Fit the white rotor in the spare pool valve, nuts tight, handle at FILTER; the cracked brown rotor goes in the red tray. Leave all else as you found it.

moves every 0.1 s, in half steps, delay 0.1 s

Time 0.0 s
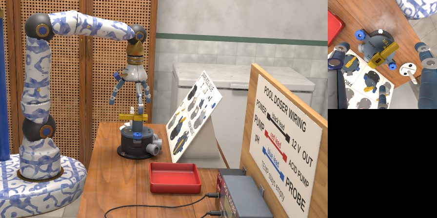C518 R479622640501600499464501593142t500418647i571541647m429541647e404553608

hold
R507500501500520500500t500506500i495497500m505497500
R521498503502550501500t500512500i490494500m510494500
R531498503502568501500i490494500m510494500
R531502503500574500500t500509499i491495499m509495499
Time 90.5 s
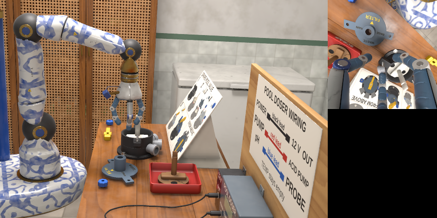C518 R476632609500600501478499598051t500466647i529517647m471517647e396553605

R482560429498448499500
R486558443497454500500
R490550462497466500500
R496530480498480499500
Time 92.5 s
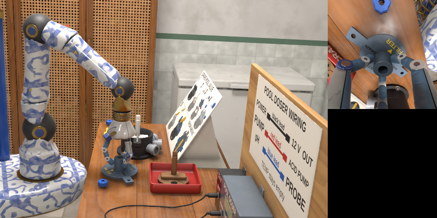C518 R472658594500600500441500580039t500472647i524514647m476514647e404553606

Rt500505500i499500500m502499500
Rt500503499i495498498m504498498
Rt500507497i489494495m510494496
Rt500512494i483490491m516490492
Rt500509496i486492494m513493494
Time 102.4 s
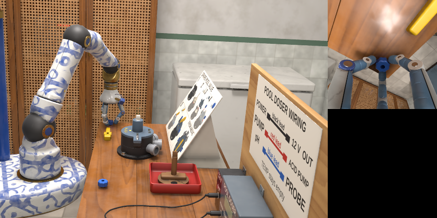C518 R450665713500600500401500484031t500477646i520512647m479512646e427565644

Rt500502500i499500500m504497500
Rt500502499i495497498m504497498
Rt500507497i489494495m510494495
Rt500511495i485491492m514492492
Rt500509496i488494494m511494494
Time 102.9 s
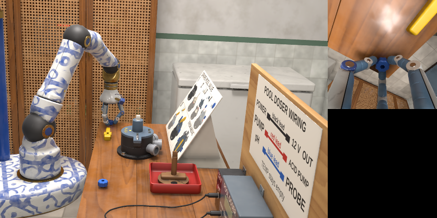C518 R450665713500600500401500484026t500479646i518510647m482510646e427565644

Ri489494495
hold
Ri489494495
Rm511494495
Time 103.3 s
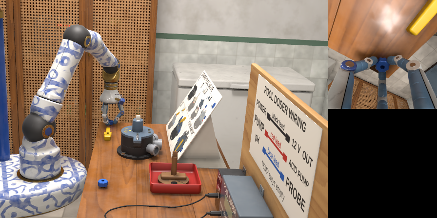C518 R450665713500600500401500484025t500479646i518510646m482510646e427565644

Ri488494494
R500498500t500509496m512493494
R500488500i487494494
R501474498m513493494
R509462484500508500500t500510496i487493493
R521452466500516500500m513492493
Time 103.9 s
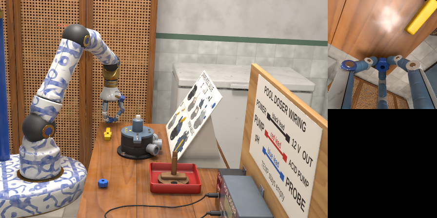C518 R450661712500600500401500485025t500480646i517510646m482510646e426564643

R533446446500522500500i486493493m514492493
R542444433500526500500t500511495i485492492
R545446426499526502500m515491492
R547450424499526502500
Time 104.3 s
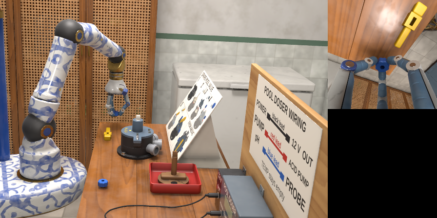C518 R458650700500600501400500503025t500480646i517510646m482510646e422559633

R548452423497526500500
R546454421497526500500
R549458421499526502500
R550464419500526500500
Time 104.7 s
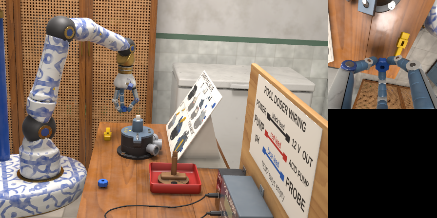C518 R469639683500600501403500522025t500480646i517510646m482510646e417556624

R552470418498526499500
R549476418497526500500
R542496433499524502500
R532516451498518499500
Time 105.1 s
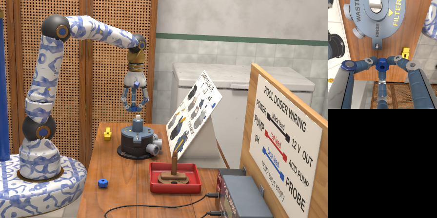C518 R480634665500600501409500541025t500480646i517509646m482510646e415555618

R518524473498510499500
R505522491
R500514500
hold
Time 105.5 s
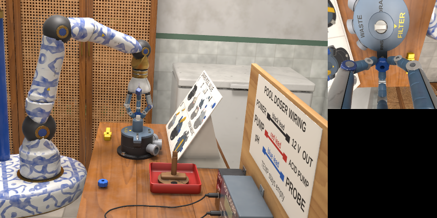C518 R483638660500600500412500547025t500480646i517509646m482510646e416555618

hold
hold
R500512500
R500520500
R500514500
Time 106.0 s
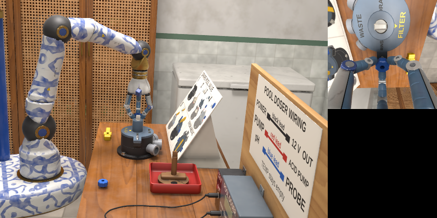C518 R483640660500600500412500547025t500480646i517509646m482510646e416555618

R500506500
hold
hold
R500506500
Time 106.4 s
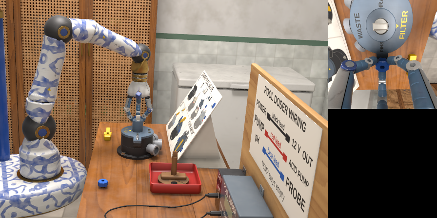C518 R483642660500600500412500547025t500480646i517510646m482510646e417555618

R500512500
R500510500
hold
hold
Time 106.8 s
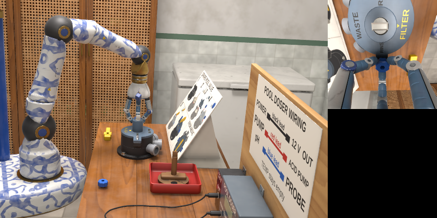C518 R483643660500600500412500547024t500480645i517510646m482510646e417555618

R502504501500542500500
R502504501500586500500
R502502501499602502500i484493492m515491492
R500502500499602502500
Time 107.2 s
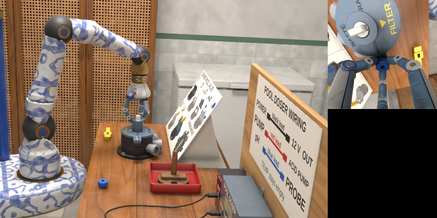C518 R483643660500600500437500578024t500480645i518509646m483511646e417555618

R500504500500602500500
R502504501500602500500
R502502501500602500500
R502502501500602500500i483494493
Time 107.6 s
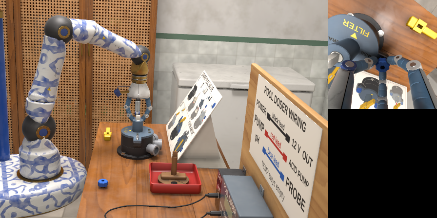C518 R483643661500600500508500600024t500480645i518509646m483511645e417555619

R503504500500602500500
R503504500500602500500
R503502500500602500500
R501502498500602500500
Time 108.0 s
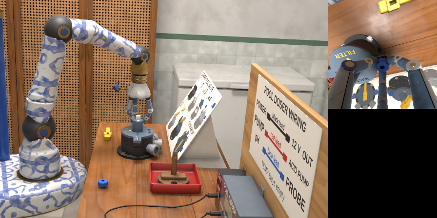C518 R483643661500600500575500566024t500480645i518509646m483511645e417555619

R501504498500602500500i483495492m514490493
R503504500500602500500
R503502500500602500500
R501502498500602500500
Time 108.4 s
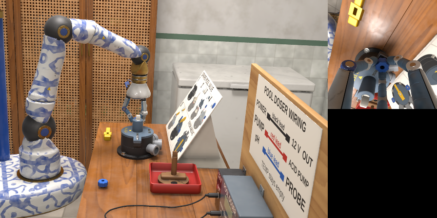C518 R483643661500600500600500496024t500480646i517509646m482510646e417555620

R501502498500602500500
R501502498500602500500
R501504498500600500500
R501504498500600500500
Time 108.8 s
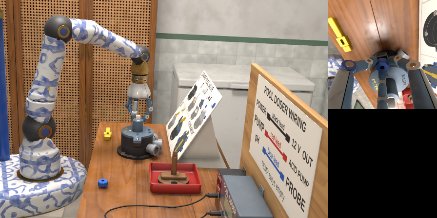C518 R483643661500600500570500428025t500480645i517510646m482510646e417555620

R501502498499604502500
R501502498499602502500
R498504499500602500500
R498504499500602500500t500509496i488496495m512493494
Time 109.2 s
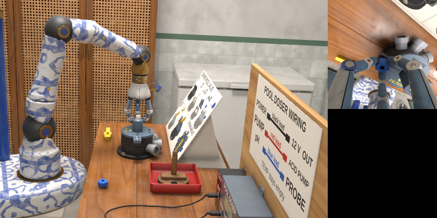C518 R483643661500600500501500400025t500480645i517510646m482510646e417555620

R500502500500602500500t500503499i496499499m504498499
R500502500499596502500t500499500i500501500m499500500
R500504500500560500500t500498500i501501500m499500500
R500504500500522500500t500498500i501501500m498500500
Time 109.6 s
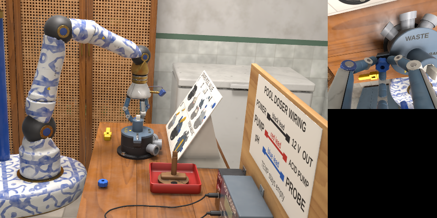C518 R483644661500600500436500423027t500479646i519510646m481511646e416555621

Rt500497500i501501500m498501500
Ri502502500m497501500
R500498500500492500500t500499500m498501500
R500498500500454500500
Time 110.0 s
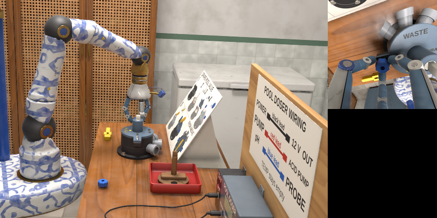C518 R483644661500600500433500425032t500476646i520511646m479512646e416555621

R500500500500414500500t500499500i502501500m499501500
R500500500501396498500
R500500500501394498500t500498501i502501500m499501500
R500500497500394500500t500498501
